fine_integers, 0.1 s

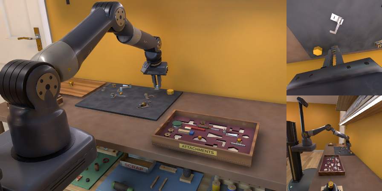R 774 -16 53, 29 5 -96, -15 99 0, 11. Base. Camera -373 -537 515, 82 43 -38, 44 -89 -6
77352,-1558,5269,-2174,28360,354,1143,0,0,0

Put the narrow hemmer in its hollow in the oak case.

76288,-2624,7274,-2671,28332,421,699,2,-3,0
